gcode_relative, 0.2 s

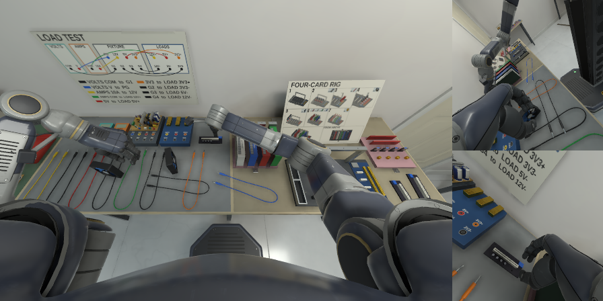R 566 51 87, -1 0 -100, 100 6 -1, 22, tips 15 28 125, 23 65 125, 7 65 125, -10 40 66, -21 39 60. L 347 329 208, 0 -1 -100, 0 100 -1, 23, tips 15 -28 124, 24 -65 125, 6 -66 125, -10 -40 66, -21 -39 60. Base. Head 0 57. Camera 103 2 647, 54 0 -84, 0 -100 0

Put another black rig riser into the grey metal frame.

T1 G91 G1 X10.4 Y13.3 Z-22.4 A-0.1 B-0.3 C-2.4 S22.1
